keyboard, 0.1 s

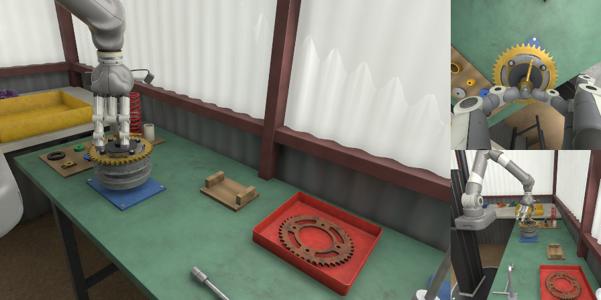R -278 313 754, 0 100 0, 16 0 -99, 21, tips 0 -24 158, 30 106 172, 0 20 160, -30 101 174. Base. Camera 1243, 2 44 90, 100 -5 0

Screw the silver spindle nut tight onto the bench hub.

> z8 index 0 -2 2 ring 0 6 -5
